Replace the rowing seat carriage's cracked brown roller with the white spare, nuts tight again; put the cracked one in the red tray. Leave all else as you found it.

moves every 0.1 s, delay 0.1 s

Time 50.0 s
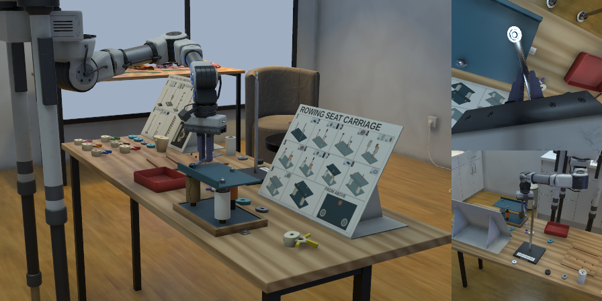C513 R489603666501600502411500545013e461529749

R500497500
R500496500
R500495500
R500494500
hold
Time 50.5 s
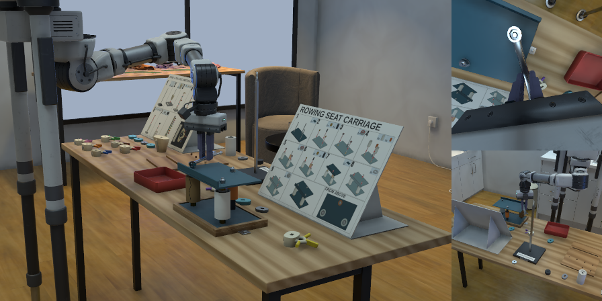C513 R489601666501600502411500546013e461528749

hold
hold
R500488504499501501500
R500478511498502501500
R499481528499505501500
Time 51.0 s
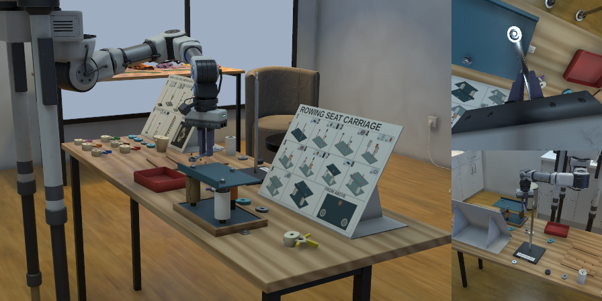C513 R489597667501600501411500547013e460527750

R499493545500508501500
R500499554500510500500
R499500556500510500500
R499500555500510500500
R500500555500510500500
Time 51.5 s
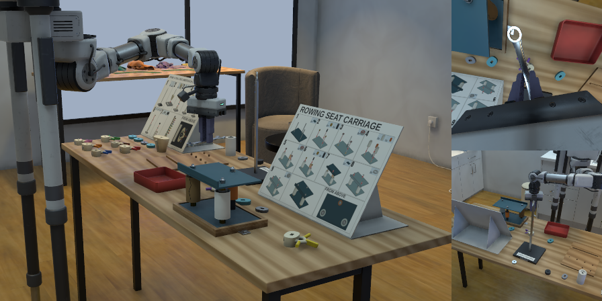C513 R489594692500600500420500560013e442527766

R502500555500510500500
R504499555501511500500
R506500554501511500500
R509500554501511500500
R513500553500510500500
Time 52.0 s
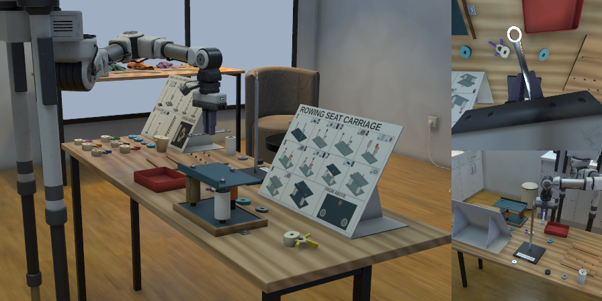C513 R490594721501600500433500574013e422529777

R516500552500510500500
R520500551501510500500
R524501550501510499500
R526507548501510499500
R525515544501511499500
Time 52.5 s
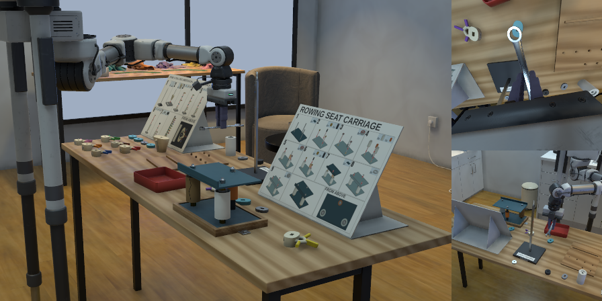C513 R500594748501600500448501585013e415532779

R521529535501508499500
R515541525501504499500
R508551512
R504554503
R501552499e505530498
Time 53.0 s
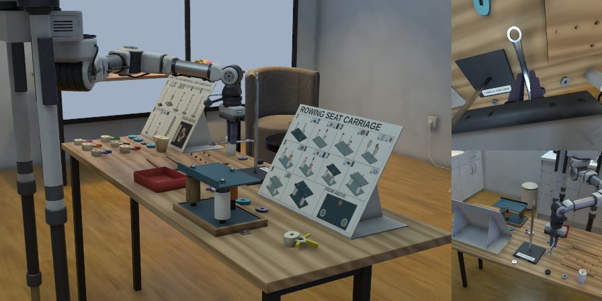C513 R508617763502600501456500590013e420545778

R500545499
R500533499
R500521499
R500514499
R500511499
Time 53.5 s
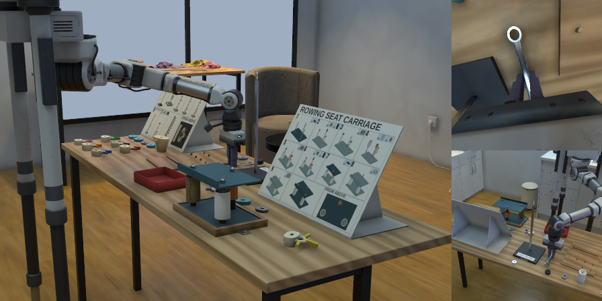C513 R508632763502600501456500590013e421553778

R500507499
hold
hold
R500500500
hold
hold
hold
R500500500500500500515
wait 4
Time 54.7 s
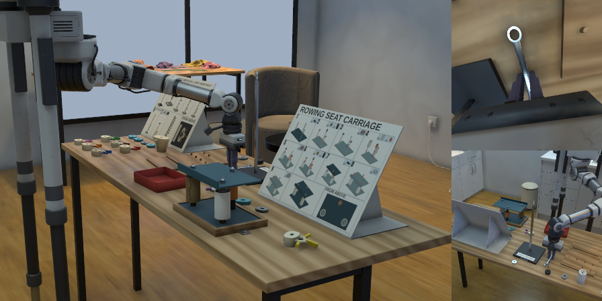C513 R508634763502600501456500590013e421554777

hold
R500495500
R500484500
R500470500
R500456500500501501500
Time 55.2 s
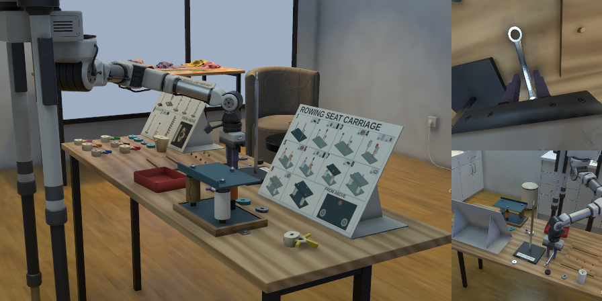C513 R508631763502600501456500590028e421553778

R499448500
R498445498499500501500
R495448492499501501500
R489454481500506501500
R483465470500512501500
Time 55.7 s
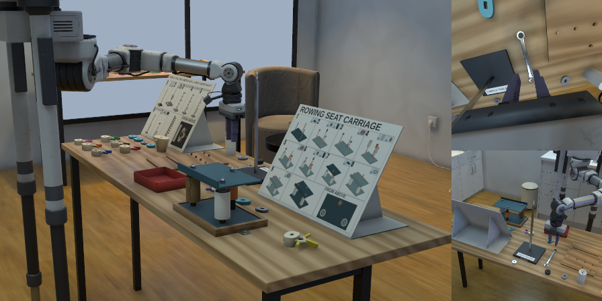C513 R507605761501600500457500590028e419539779

R477479460500517501500
R474490455500520501500
R474497452499520500500
R476500450499520500500e501503500
R478501449499519500500
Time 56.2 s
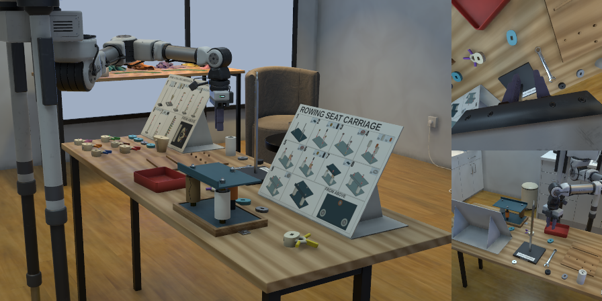C513 R496595740501600501485500599028e415532779

R480500448500519501500
R483500448500519501500
R486500447499520500500
R488500446499520500500
R491500446499520500500
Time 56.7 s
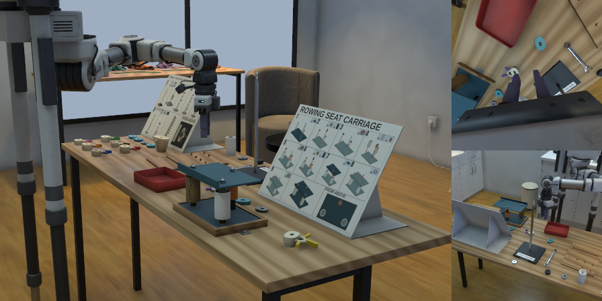C513 R486595713501600500521499598028e423532777

R493500446500520500500
R495500445500519500497
R496500445500519501500
R496500445499519501500
R497500446499519500500
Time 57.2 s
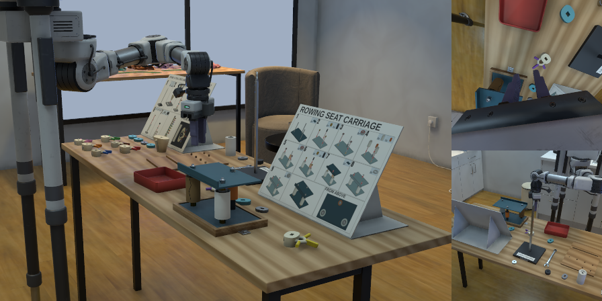C513 R482595681500600501557500582025e450532761

R497500446500519500500
R497500446500519500500
R497501451499517500500
R498503463499513500500
R498504477500508500500
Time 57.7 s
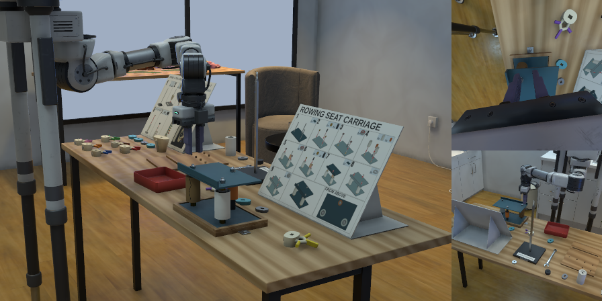C513 R481595655500600500579500562025e466532744

R499502489500504500500
hold
hold
hold
hold
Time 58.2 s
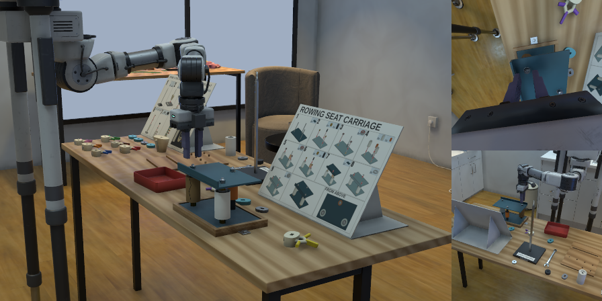C513 R481596649500600500583500555025e470532738

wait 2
R500508499500498500500
R500516499500496500500
R500517499500496500500
R500513500
R500507500
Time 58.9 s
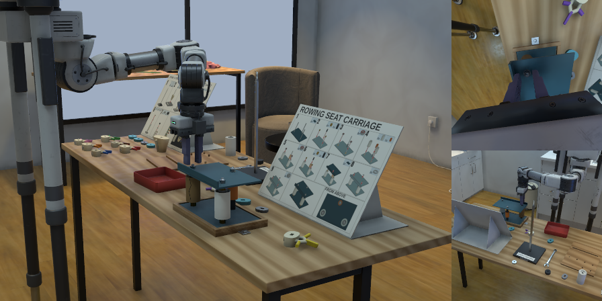C513 R481601649500600500581500559025e470535738

hold
hold
R500500500500500500484
hold
hold
hold
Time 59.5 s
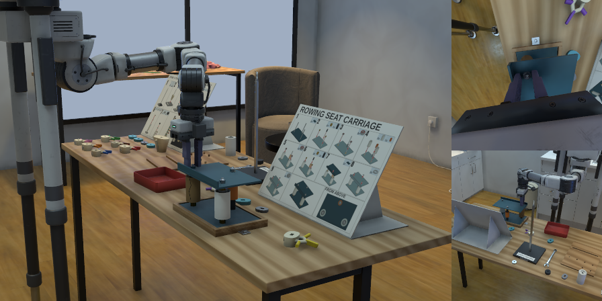C513 R481603649500600500581500559015e470536738

R499500499
hold
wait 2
R499500499499475500500
R499500499499450499500
R499500499500439500500e500500501
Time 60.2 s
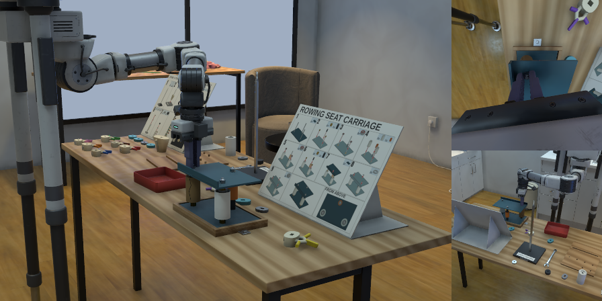C513 R481603649500600500565500576012e470535738

R499500499500438500500
R499500499500438500500
R499500499499438500500
R499500499499438500500
R499500499500437500500
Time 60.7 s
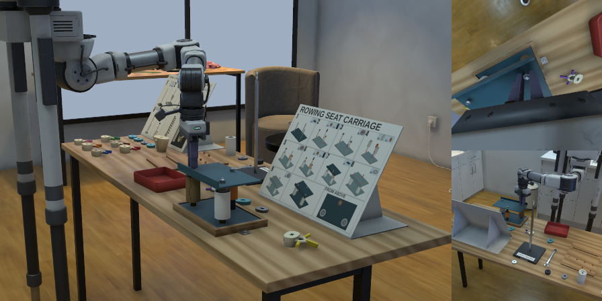C513 R481603649500600500460500592012e470534737

R499500499500437500500
R499500499500438500500
R499500499499438500500
R499500499499438500500
R499500499500437500500e500497499
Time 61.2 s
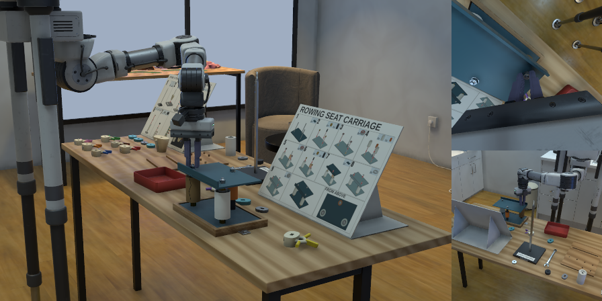C513 R481603649500600500400500504012e470531737

R499500499500437500500
R499500499500438500500
R499500499500438500500
R499500499500438500500
R499500499500437499500
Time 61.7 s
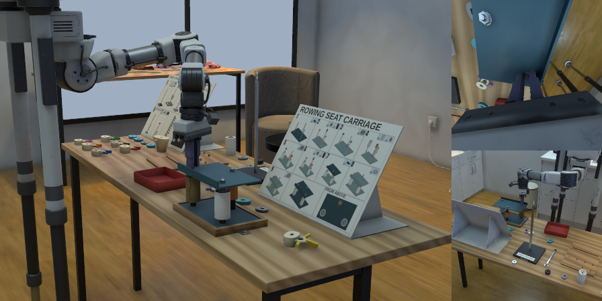C513 R481603649500600500463500407012e469527737

R499500499500437499500
R499500499500438500500
R498500499500438500500e500495499
R498500499500440500500
R498500499500451500500
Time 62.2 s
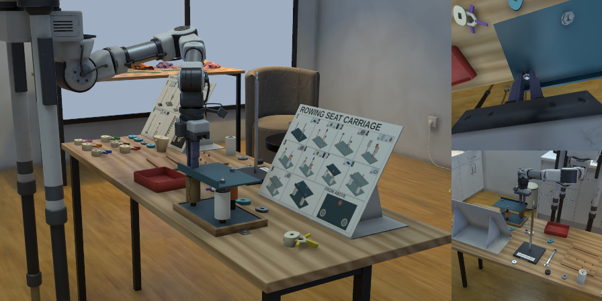C513 R481602649501600500559500419012e469524736

R499500499500465500510
R499500499499481501508
R499500499499493501500
hold
R499500500
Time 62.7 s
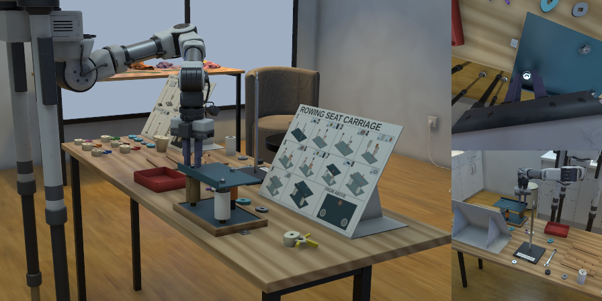C513 R481602649500600500588500452020e469522735

hold
hold
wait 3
R500500500500525500500
R500500500500550500500
R500500500500561500500
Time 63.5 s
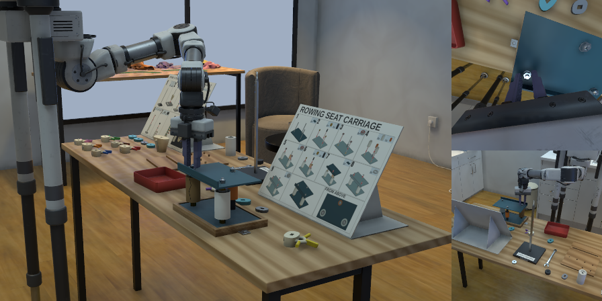C513 R480602649500600500581500441020e469523736

R501500500500561500500
R500500500500562500500
R500500500500562500500
R500500500500562500500
R500500500500562500500e501510501
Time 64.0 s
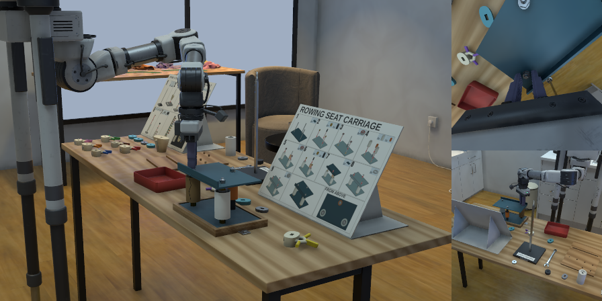C513 R480602649500600500483500402020e469526736

R500500500500562500500
R500500500500562501500
R500500500500562501500
R500500500500562500500
R500500500500561500500
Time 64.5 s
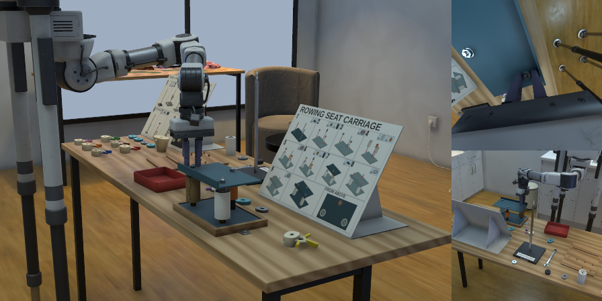C513 R481602649500600500401500484020e470531737

R500500500500561501500
R500500499500562501500
R500500500500562500500e500507502
R500500500500562500500
R500500500500562500500
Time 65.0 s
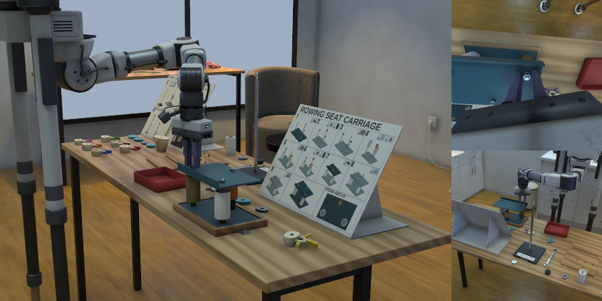C513 R480602649500600500443500582020e470534738

R500500500500562500500
R500500500500562500500
R500500500500562500500
R500500500500560500500
R500500500500553500500e500506501
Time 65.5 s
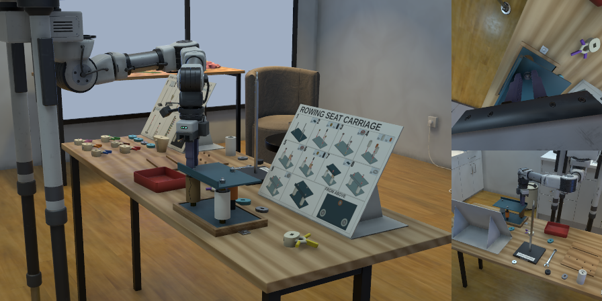C513 R480602649501600500539500592020e470535738

R500500500501543500489
R500500500501525500500
R500500500500509500500
hold
hold
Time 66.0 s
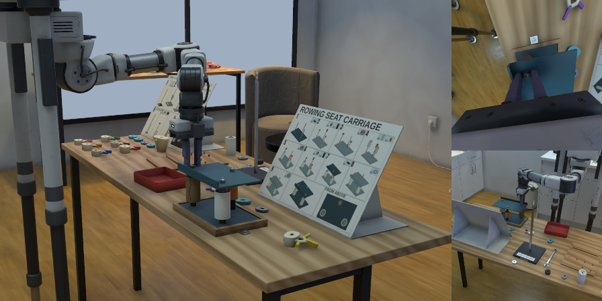C513 R480602649501600500586500552018e470536738

hold
hold
R499500499500500501496
hold
hold
R499500499500475500500
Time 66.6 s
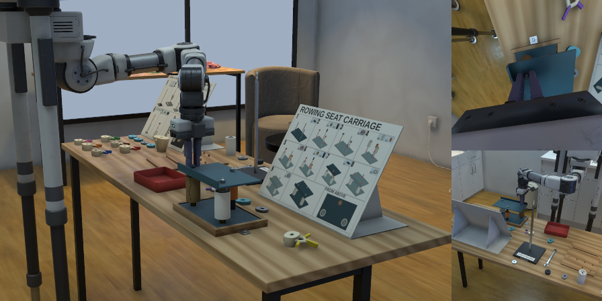C513 R481602649500600500586500552012e470536738

R499500499500450500500
R499500499500438500500
R499500499499437500500
R499500499499437500500
R499500499500437500500e500498501
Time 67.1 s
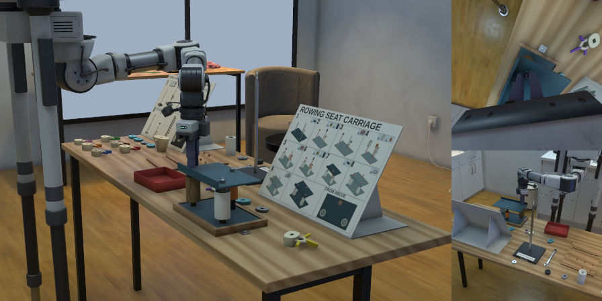C513 R481602649500600500513500599012e470534738

R499500499500437500500
R499500499500437500500
R499500499499438500500
R499500499499438500500
R499500499500437500500
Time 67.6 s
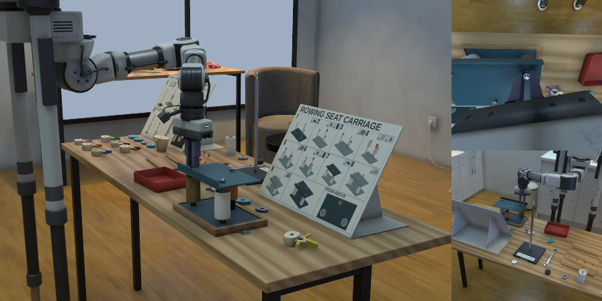C513 R481602649500600500423500564012e470532737

R499500499500437500500e500497500
R499500499500437500500
R499500499500437500500
R499500499500437500500
R499500499500437499500
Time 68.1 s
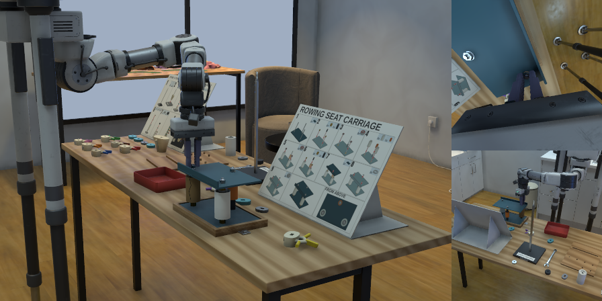C513 R481602649500600500415500448012e470529737

R499500499500438499500
R499500499500438500500
R499500499500437500500
R499500499500437500500e500495498
R499501499500438500500
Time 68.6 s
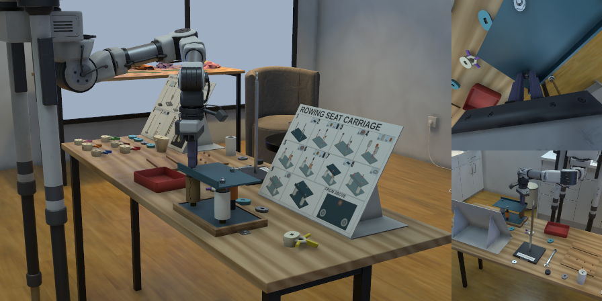C513 R481602649500600500511500401012e469525736

R499501499500439500500
R499501500500446500500
R499501500500457500510
R499501500500475500508
R499501500500491500500
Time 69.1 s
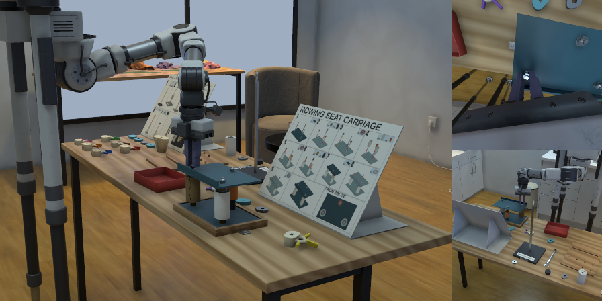C513 R481602649500600500584500445012e469522735

hold
hold
hold
hold
hold
R500500499500525500500
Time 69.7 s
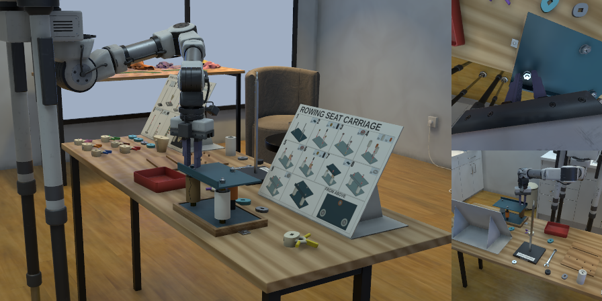C513 R481602649500600500588500452020e469522735

R500500499500550500500
R500500500500561500500
R500500500500561500500e501511504
R500500500500562501500
R500500500500562501500
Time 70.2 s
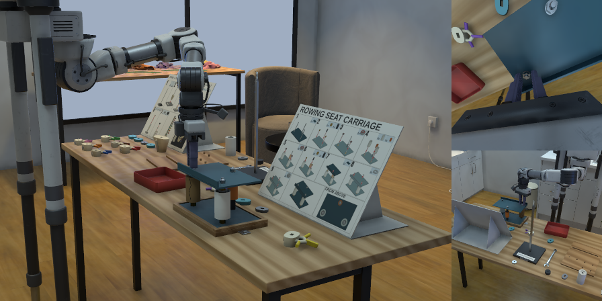C513 R481602649500600500505500400020e469526736

R500500500500562500500
R500500500500562500500
R500500500500562500500
R500500500500562501500
R500500500500562501500
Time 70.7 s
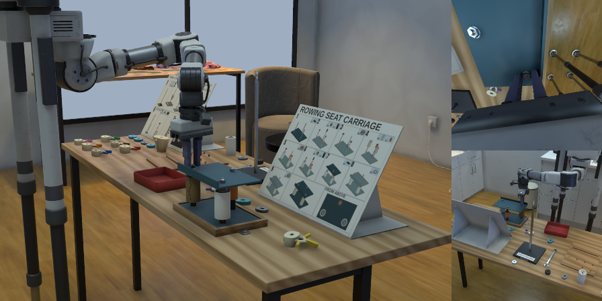C513 R481602649500600500418500443020e470529737

R500500500500562500500e500508503
R500500500499562500500
R500500500500562501500
R500500500500562500500
R500500500500562500500
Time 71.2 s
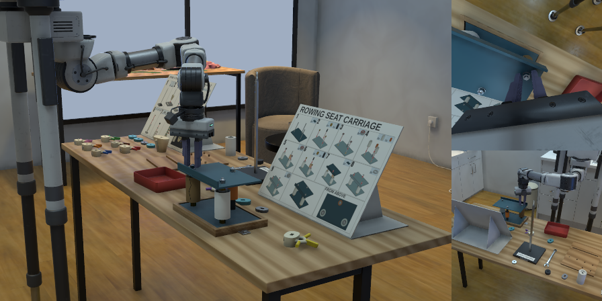C513 R481602649500600500413500549020e470532737

R500500500500561500500
R500500500500561500500
R500500500500562500500e501508499
R500500500500562500500
R500500500500562500500
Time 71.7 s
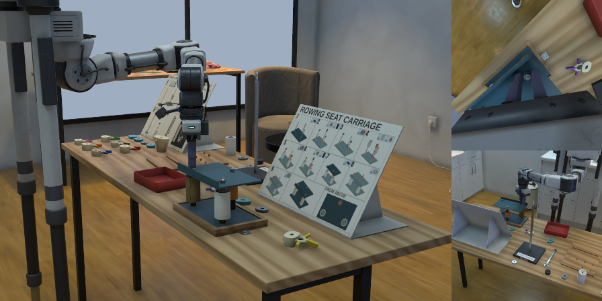C513 R480602649500600499507500600020e470535738

R500500500501561500500
R500500500501553500500
R500500500500542500489
R500500500500525500500
hold
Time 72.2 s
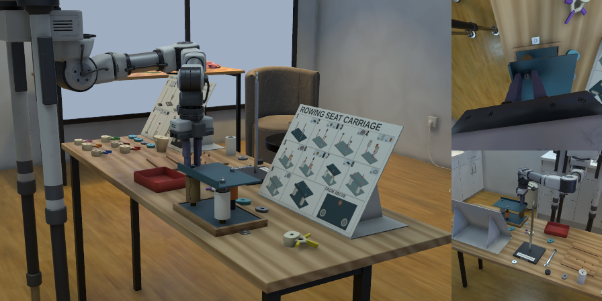C513 R480602649500600500584500555019e470536738

hold
hold
R499500499500500501496
hold
hold
R499500499499474500500e499503502
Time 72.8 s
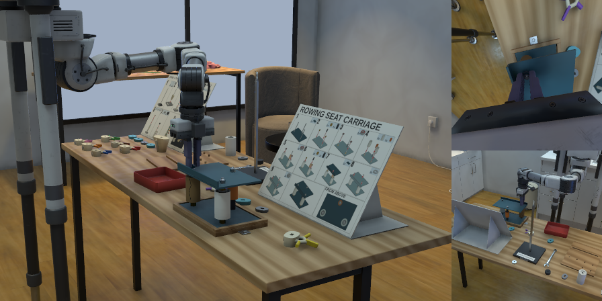C513 R481602649500600500586500551012e470536738

R499500499499449500500
R499500499500438500500
R499500499500438500500
R499500499500438500500
R499500499499438500500
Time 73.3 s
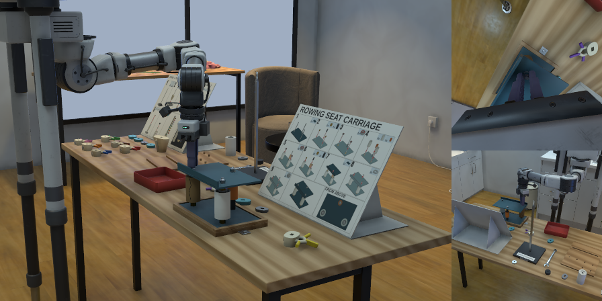C513 R481602649500600500513500599012e470535738

R499500499499437500500
R499500499500437500500e500497501
R499500499500437500500
R499500499500438500500
R499500499500438500500
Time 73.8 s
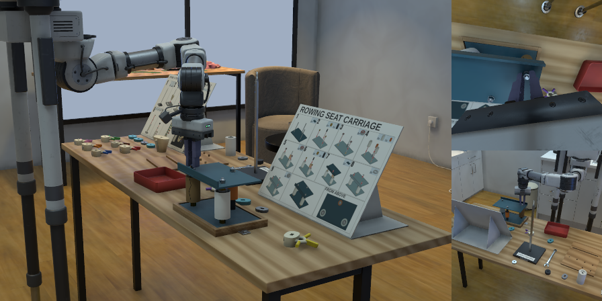C513 R481602649500600500416500554012e470532737

R499500499500437500500
R499500499500437500500
R499500499500438500500e500498500
R499500500500438499500
R499500500500437499500
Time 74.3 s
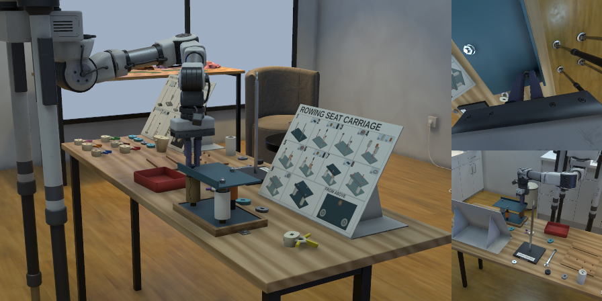C513 R481602649500600500415500448012e470530737

R499500499500437500500
R499500499500437500500
R498500499500438500500
R498500499500438500500
R498500500500437500500
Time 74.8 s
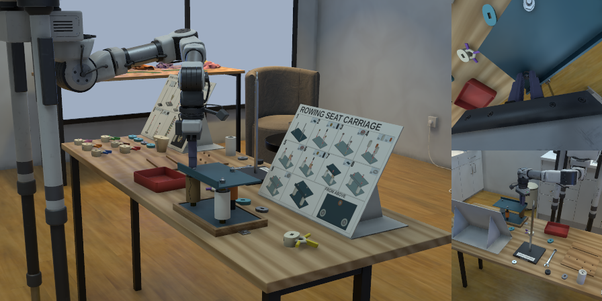C513 R481602649500600500510500401012e469526736

R498500499500439500500
R498500499500446500500
R498500499500457500510
R498500499500475500508
R499500499500490500500
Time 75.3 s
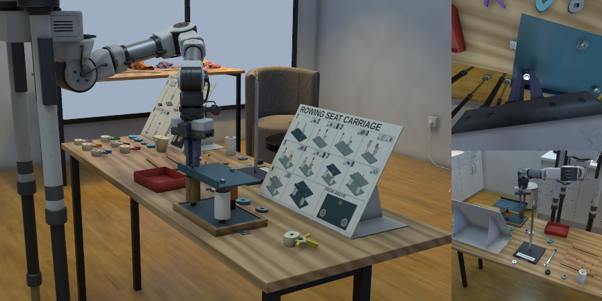C513 R481602649501600500586499449012e469521735

R499500500
hold
hold
hold
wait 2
R500500500500525501500e501508502
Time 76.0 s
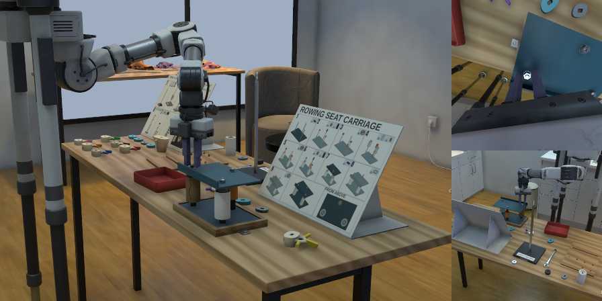C513 R481602649501600500588500452020e469521735

R500500500500550501500
R500500500500561500500
R500500499499562500500
R500500500500562500500
R500500500500562500500
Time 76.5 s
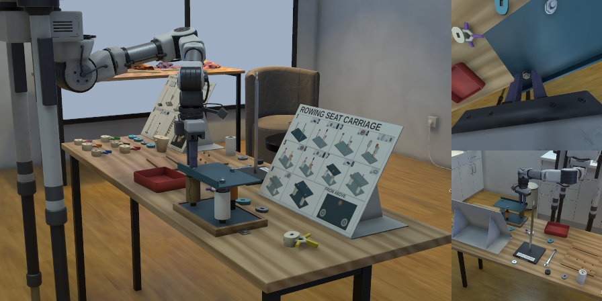C513 R480602649500600500516500401020e469525736

R500500500500562500500
R500500500500562501500
R500500500500562501500
R500500500500562500500e501510502
R500500500500562500500
